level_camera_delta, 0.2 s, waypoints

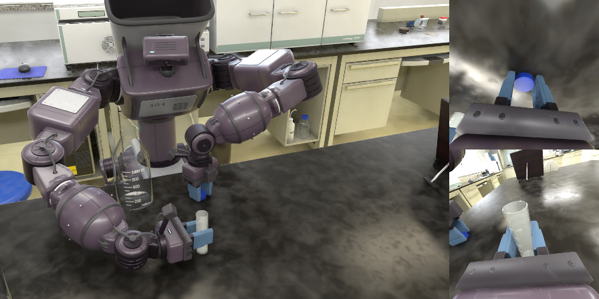R -37 627 733, 90 5 44, 44 1 -90, 26. L -60 667 955, 0 100 -1, 66 1 75, 34. Camera 683, 1 48 88, 100 -2 0

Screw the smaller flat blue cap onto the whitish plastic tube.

R500501500500500500474 L500488498500500500491
